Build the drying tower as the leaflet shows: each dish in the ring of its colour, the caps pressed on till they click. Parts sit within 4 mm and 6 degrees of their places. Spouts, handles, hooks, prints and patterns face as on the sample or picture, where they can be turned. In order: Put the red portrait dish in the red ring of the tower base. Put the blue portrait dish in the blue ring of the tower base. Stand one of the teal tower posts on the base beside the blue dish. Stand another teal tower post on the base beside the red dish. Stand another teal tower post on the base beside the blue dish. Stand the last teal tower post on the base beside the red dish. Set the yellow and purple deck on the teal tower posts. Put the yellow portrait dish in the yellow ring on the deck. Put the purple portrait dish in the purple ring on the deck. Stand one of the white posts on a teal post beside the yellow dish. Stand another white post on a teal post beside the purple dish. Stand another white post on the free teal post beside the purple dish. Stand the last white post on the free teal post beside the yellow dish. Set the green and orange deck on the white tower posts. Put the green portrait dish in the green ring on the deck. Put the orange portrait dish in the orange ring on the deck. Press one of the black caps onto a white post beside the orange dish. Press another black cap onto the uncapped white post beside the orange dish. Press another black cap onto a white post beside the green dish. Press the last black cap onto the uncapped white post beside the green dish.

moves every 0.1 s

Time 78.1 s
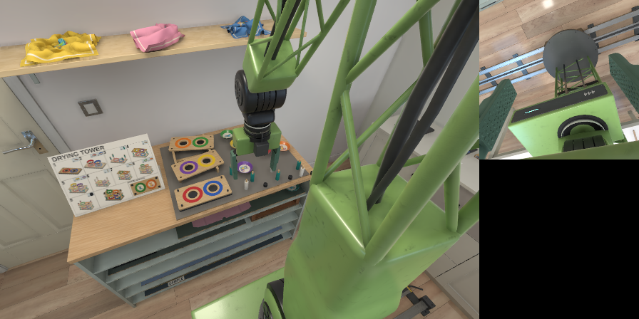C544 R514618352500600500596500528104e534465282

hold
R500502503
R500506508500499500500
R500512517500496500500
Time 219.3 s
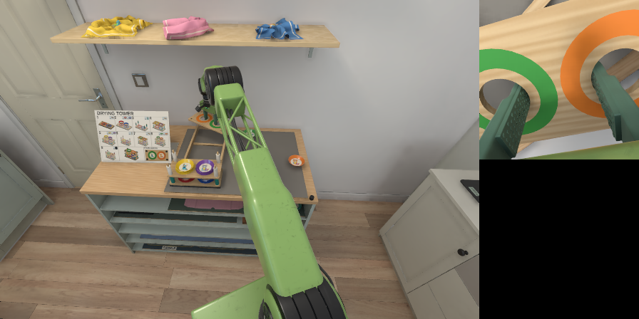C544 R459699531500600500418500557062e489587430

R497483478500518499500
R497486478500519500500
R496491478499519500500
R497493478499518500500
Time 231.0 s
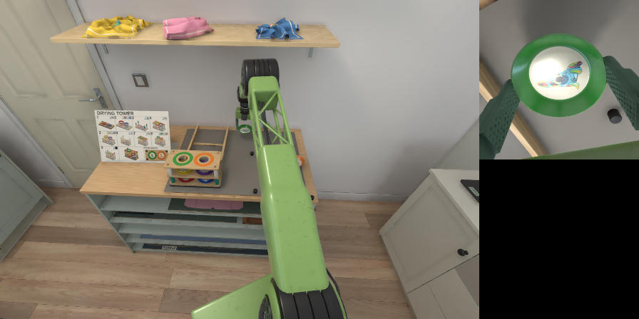C544 R510710529500600500597500477089e521584435

R467480465500513500500
R467481464500513500500
R466483464499514500500
R466484464499514500500
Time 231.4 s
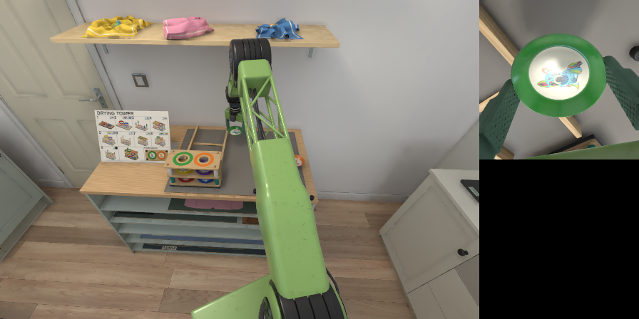C544 R495702513500600500590500457089e511566427

R466484464499513500500
R466483464499513501500
R466483464500514501500
R466484464500514500500
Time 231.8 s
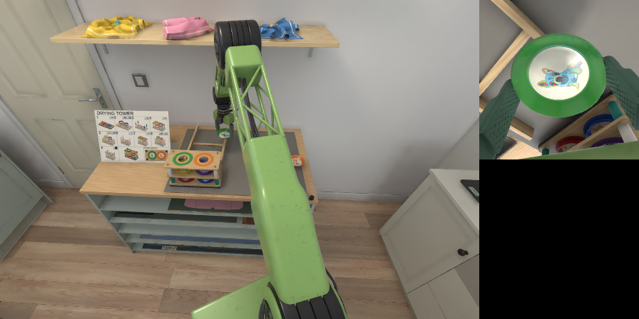C544 R480695497500600501579501439089e501552418

R467483464499513500500
R467484464499513500500
R466484464500514500500
R466483464500514500500
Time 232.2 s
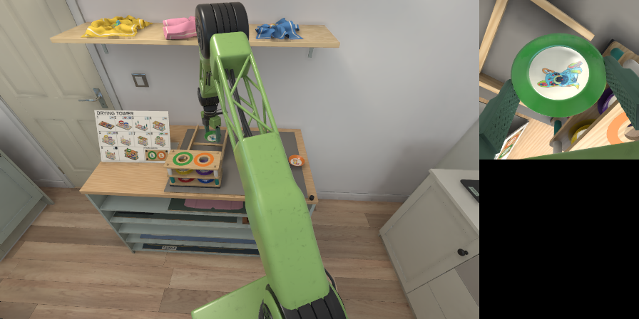C544 R465688480500600501565501424089e492541408

R466483464499513500500
R467484464499513500500
R466484464500513500500
R466485464500513500500
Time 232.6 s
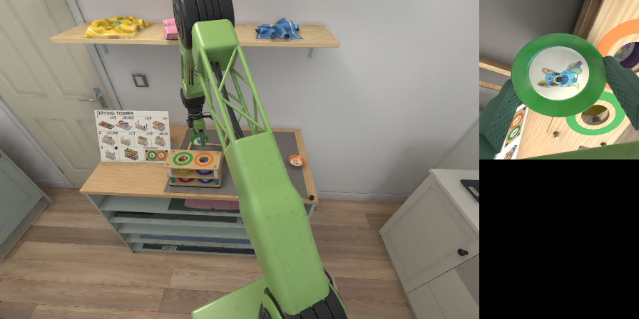C544 R452682466500600501550500413089e482531396

R466487464499514500500
R466493464499514500500
R467499466500512501500
R474510472500510501500
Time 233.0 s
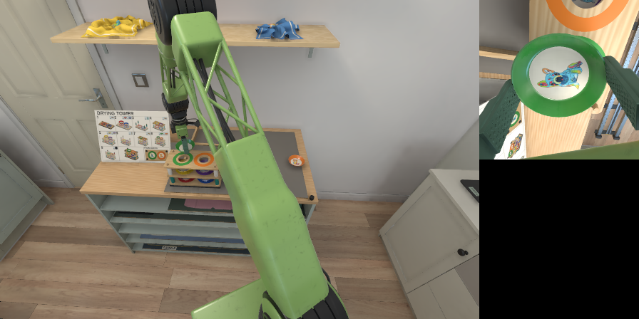C544 R437678450500600500531500405089e472525386

R483518481500509500500
R491518491499507500500
R497512497499504500500
R500506500
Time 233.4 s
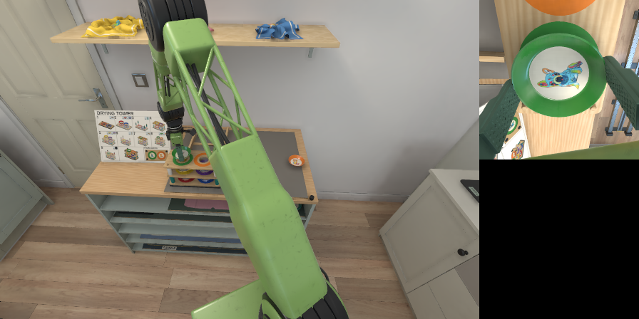C544 R432685445500600500520500402089e467529386

R500502500
hold
hold
R500504500
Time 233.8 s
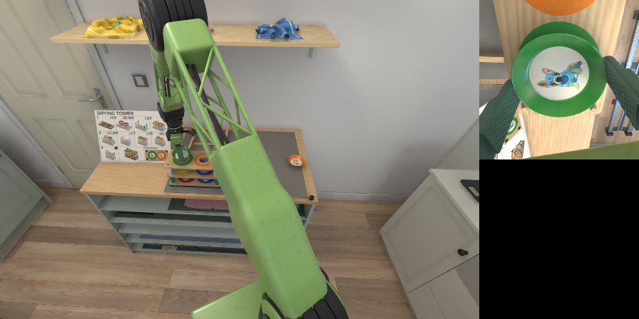C544 R432686445500600500521500402089e467529387

R500508500
R500510500
R500510500
R500509500
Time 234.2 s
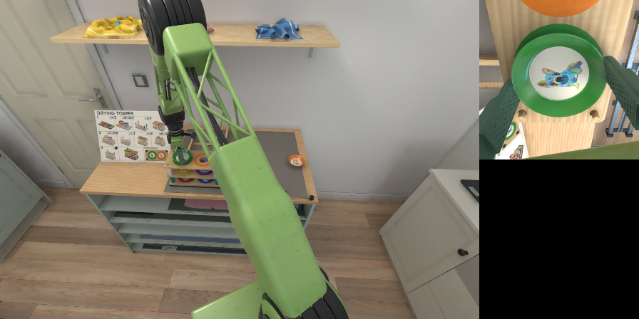C544 R432690445500600499521499402089e466532389

R500507500
hold
hold
R500501500500501500515
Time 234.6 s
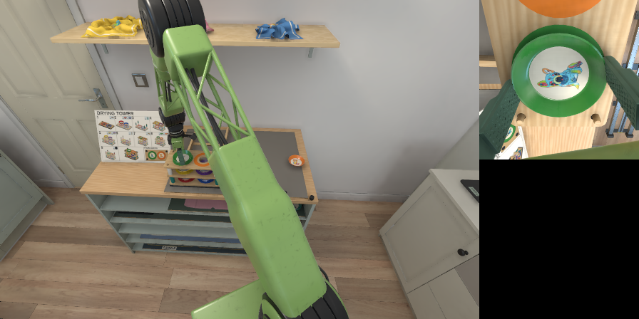C544 R432691445500600500520500402089e465533389

hold
hold
hold
R500499500
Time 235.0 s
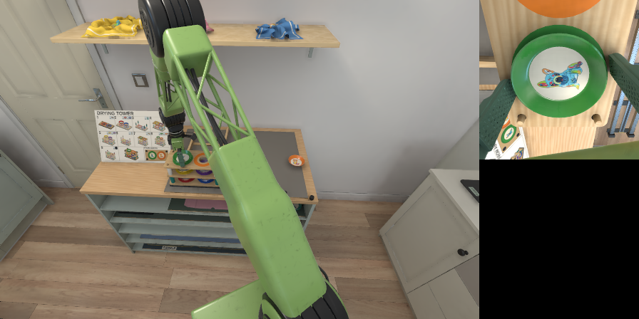C544 R432692445500600500520500402104e465533389

R500494500
R501489500
R503485501
R507485503500499500500
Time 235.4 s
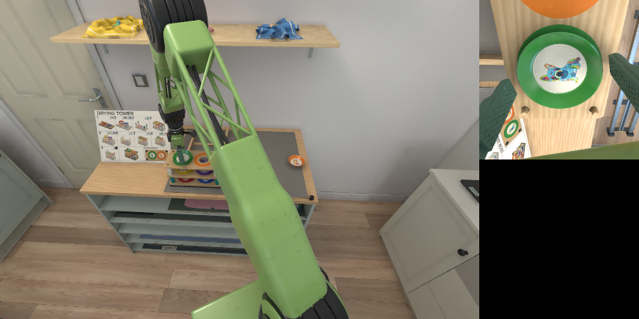C544 R433686445500600500520500402104e467530388

R518488507
R530491511500499500500
R539494515
R544497517500499500500
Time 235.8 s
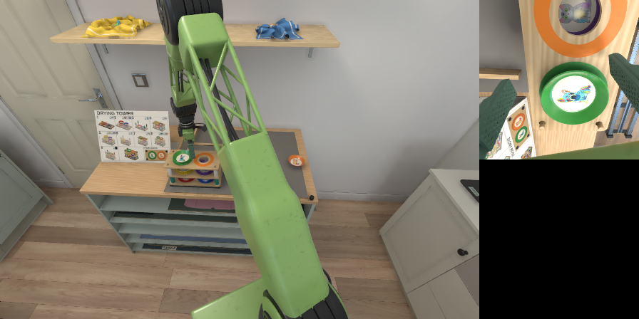C544 R447683451500600500521500402104e476526389

R546500518
R546501518500499500500
R542501516500498500500
R535501513
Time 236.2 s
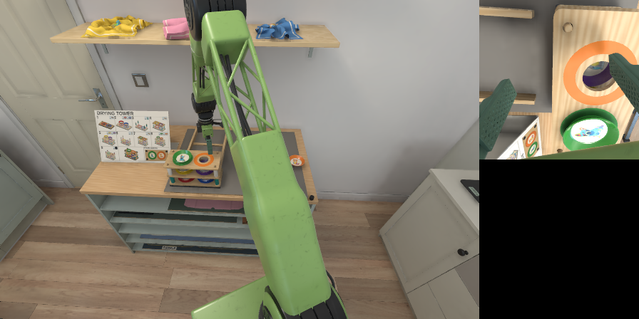C544 R466683458499600500524500403104e489526395

R524501509
R515501506
R507500502
hold
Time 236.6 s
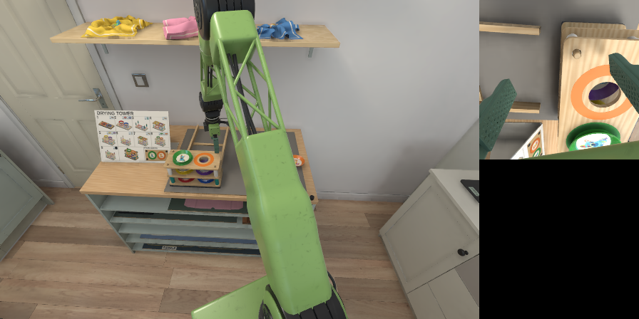C544 R472683460500600500524500403104e494526397

R500500500
hold
hold
hold
B499497500
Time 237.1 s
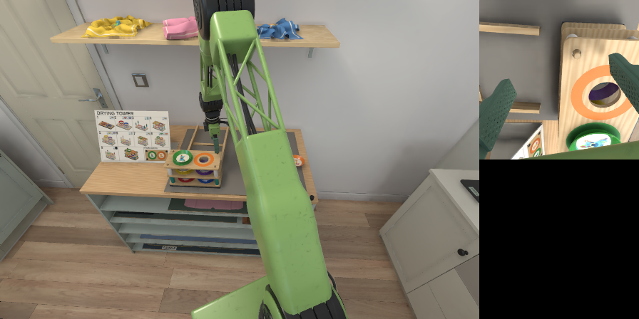C544 R472683460500600500524500403104e494526397

B495489498
B488477496
B483465494
B479456493
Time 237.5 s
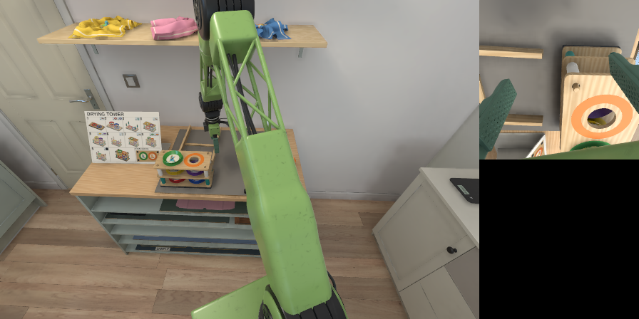C544 R472683460500600500524500403104e491526396

B475450491
B474446491
B475445491
B476447491
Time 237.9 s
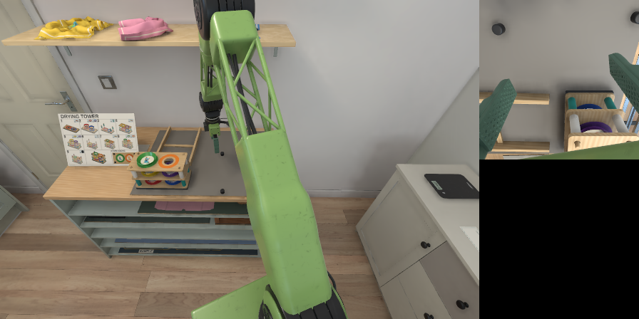C544 R472683460500600500524500403104e490526396

B478451492
B482458493
B486469494
B491480496
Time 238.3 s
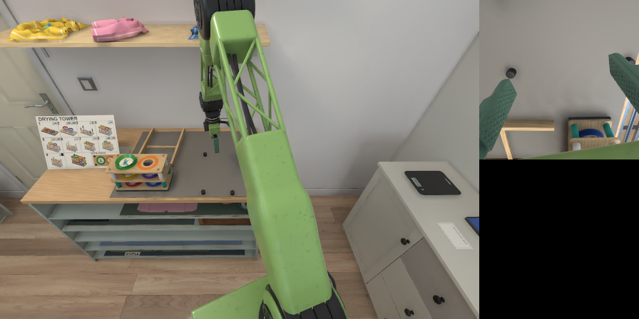C544 R472683460499600500524500403104e492526397

B497491499
hold
hold
hold
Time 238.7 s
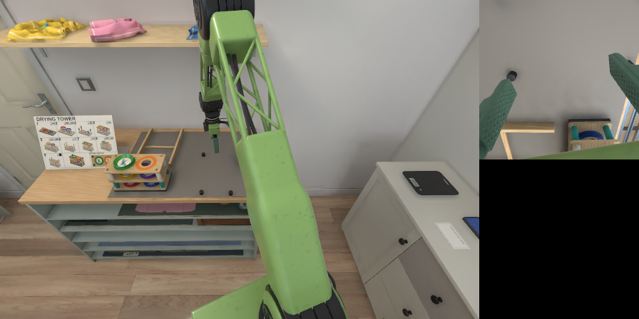C544 R472683460500600500524500403104e494526397

hold
hold
hold
R505500502
R512501504
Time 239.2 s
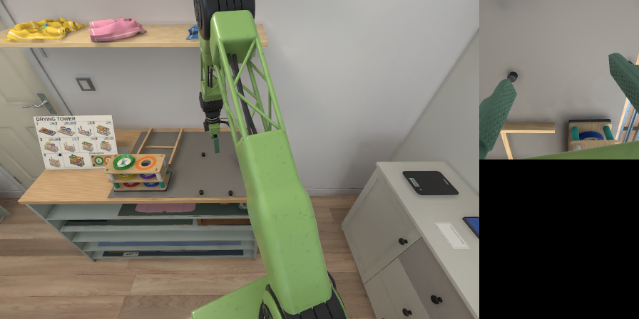C544 R473683460500600500524500403104e495526397

R523501508500499500500
R532501512
R539502516500499500500
R544505517
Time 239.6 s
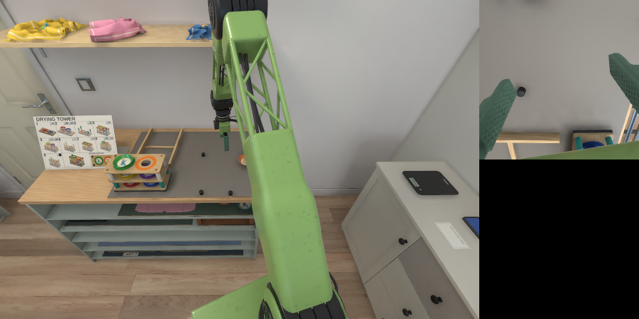C544 R486684466500600500525500403104e503527400

R545511517500499500500
R543517516
R537526514500499500500
R531534512
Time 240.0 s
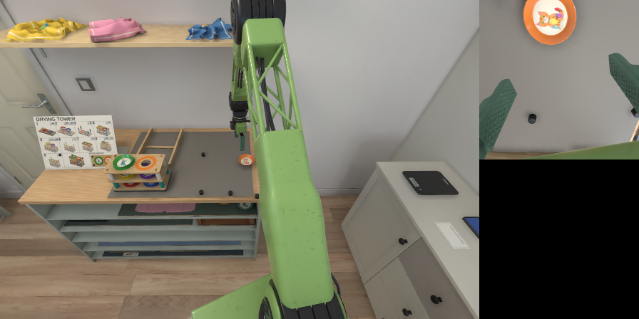C544 R505692472499600499526500404104e515533408

R524540510501499499500
R518544507
R511543504
R505537502500500500500
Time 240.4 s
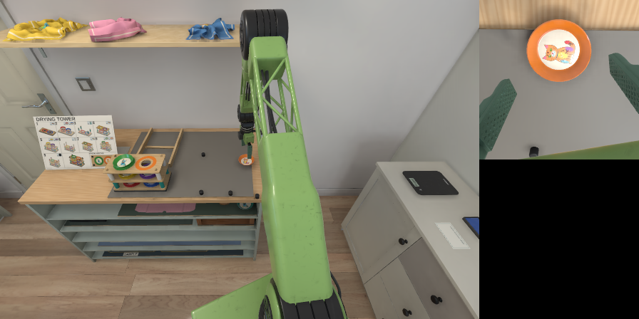C544 R513710476500600500527500404104e520547418

R501526500
R500516500
R500507500
hold
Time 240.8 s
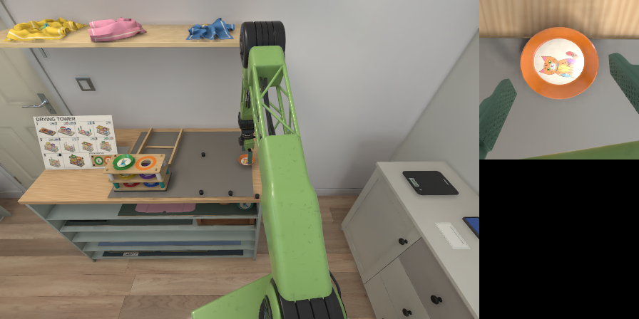C544 R514718476500600500527500404104e520553422

hold
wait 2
R500504500
R500509500
R500515500
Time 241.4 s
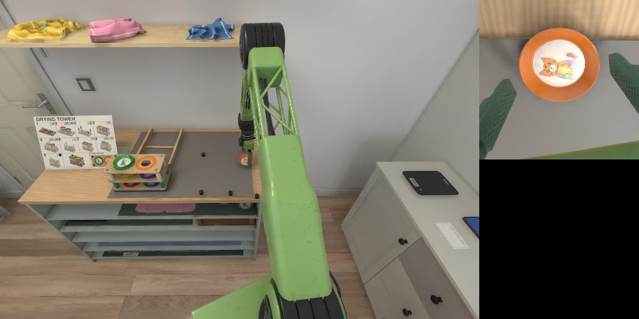C544 R514721476500600500527500404104e520555422

R500516500
R500514500
R500511500
hold
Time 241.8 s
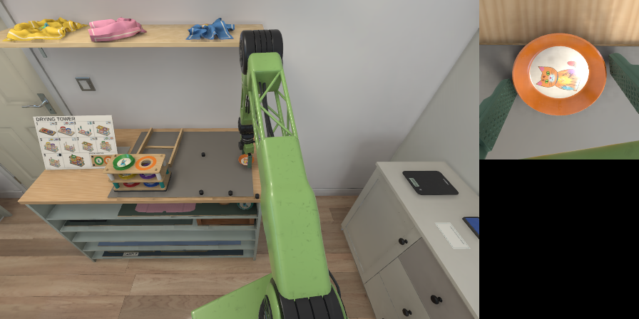C544 R514726476500600500527500404104e519560425

R500501500
R500500500500500500480
hold
hold
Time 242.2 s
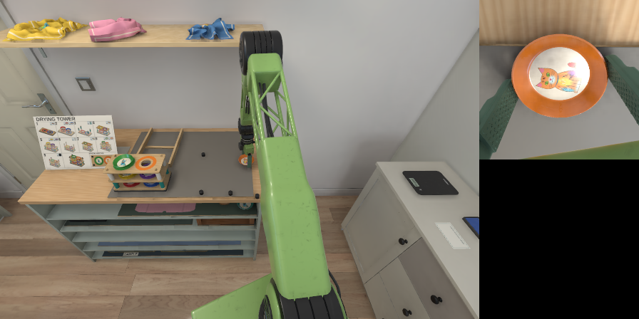C544 R514727476500600500527500404096e519560425

hold
hold
hold
R500499500500500500490
